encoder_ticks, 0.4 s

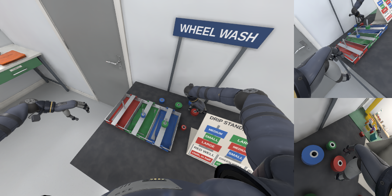R joints 69 42 -108 62 69 -86 143, 508 -450 37, -7 2 -100, -41 -91 0, 74, tips 15 2 125, 24 91 126, 6 91 126, -10 40 67, -21 39 59. L joints 42 64 -55 75 130 -64 -70, 504 343 166, -10 -34 -93, -50 83 -25, 60, tips 15 -9 124, 21 -84 125, 4 -84 125, -13 -84 122, -27 -86 109. Torso joints 848. Base. Head -8 50. Camera 127 -10 715, 64 -9 -77, -14 -99 0
2838,2526,815,2755,2831,1070,3678,74,15,2,125,24,91,126,6,91,126,-10,40,67,-21,39,59,2526,2780,1424,2899,3524,1319,1255,60,15,-9,124,21,-84,125,4,-84,125,-13,-84,122,-27,-86,109,848,0,0,2048,1958,2617

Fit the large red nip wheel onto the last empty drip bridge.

2823,2513,817,2730,2829,1083,3674,74,15,2,125,24,91,126,6,91,125,-11,41,67,-21,39,59,2526,2780,1424,2899,3524,1319,1255,60,15,-9,124,21,-84,125,4,-84,125,-13,-84,122,-27,-86,109,848,0,0,2048,1958,2617
